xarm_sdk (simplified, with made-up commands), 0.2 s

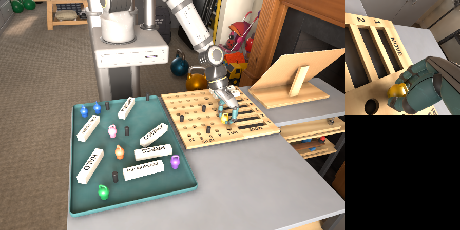R 499 301 36, -8 -4 -100, 90 43 -9, 21, tips 13 22 105, 18 55 105, 3 55 105. Base. Camera 1096 -95 548, -76 26 -60, 29 96 5
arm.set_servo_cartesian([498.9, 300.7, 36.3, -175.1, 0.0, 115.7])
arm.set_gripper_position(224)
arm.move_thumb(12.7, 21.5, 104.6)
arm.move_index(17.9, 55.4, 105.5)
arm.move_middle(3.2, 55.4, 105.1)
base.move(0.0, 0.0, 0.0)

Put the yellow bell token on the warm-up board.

arm.set_servo_cartesian([498.2, 300.7, 34.5, -175.1, 0.0, 115.7])
arm.set_gripper_position(242)
arm.move_thumb(12.7, 20.8, 104.6)
arm.move_index(18.0, 55.9, 105.4)
arm.move_middle(3.3, 56.2, 104.9)
base.move(-0.1, 0.0, 0.0)
